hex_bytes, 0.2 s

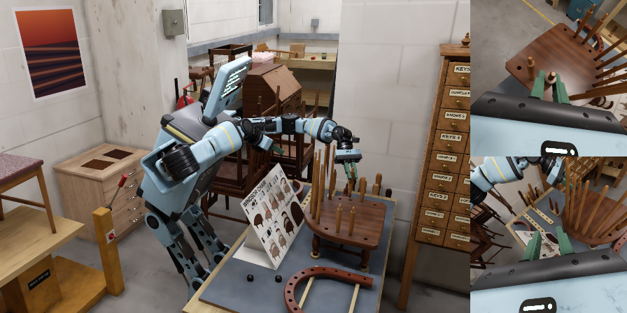R 160 569 1402, 71 58 40, 49 1 -87, 30. L 484 711 1432, 7 64 -76, -99 0 -10, 16. Base. Camera 1755, -1 39 92, 100 2 0

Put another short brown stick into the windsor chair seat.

8227B7828800800800B92814807852800800800FFF800800800
